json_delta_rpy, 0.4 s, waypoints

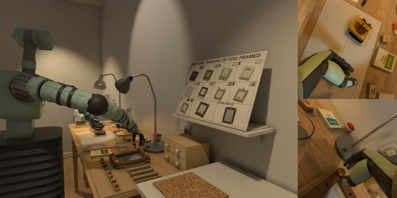R 590 -137 65, -1 -1 -100, 94 35 -1, 28, tips 13 19 104, 18 59 105, 3 60 105. L 446 241 112, 90 -15 -42, 33 -41 85, 13, tips 10 -16 105, 17 -43 105, 3 -42 105. Base. Camera 197 -1168 445, 41 91 -9, 91 -41 -1

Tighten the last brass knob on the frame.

{"right": {"position": {"x": 3.1, "y": -1.1, "z": 1.8}, "rotation": {"roll": 0.3, "pitch": -0.4, "yaw": 36.7}, "grip": 0.36, "thumb": {"thumb_x": 0.1, "thumb_y": 0.3, "thumb_z": 0.0}, "index": {"index_x": -0.1, "index_y": 0.1, "index_z": 0.0}, "middle": {"middle_x": 0.0, "middle_y": 0.1, "middle_z": 0.0}}, "left": {"position": {"x": 0.1, "y": 0.2, "z": -0.1}, "grip": 0.16, "thumb": {"thumb_x": 0.1, "thumb_y": 0.2, "thumb_z": 0.0}, "index": {"index_x": 0.0, "index_y": 0.7, "index_z": -0.3}, "middle": {"middle_x": 0.4, "middle_y": 0.6, "middle_z": -0.2}}}
